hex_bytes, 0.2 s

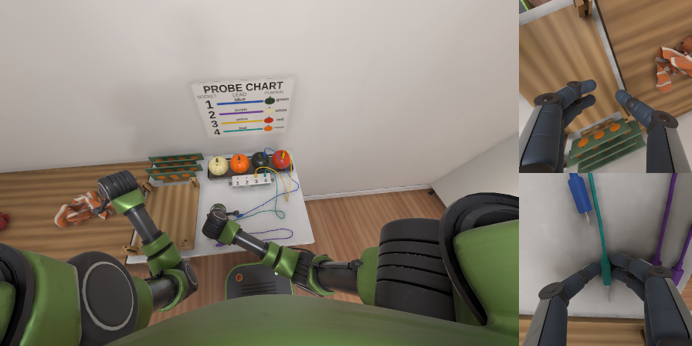R -175 824 247, -4 100 2, 21 3 -98, 14, tips 0 -16 145, 12 15 146, -12 16 146. L -527 658 267, -20 98 -2, -92 -18 36, 26, tips 0 22 145, 12 -21 147, -12 -21 147. Base. Camera 1701, 0 84 54, 100 0 0

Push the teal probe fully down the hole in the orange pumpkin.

800800800800800800F2E8008298008007E18018007D98008047FF7FF800800800CBE800800800800800800800800800800800800
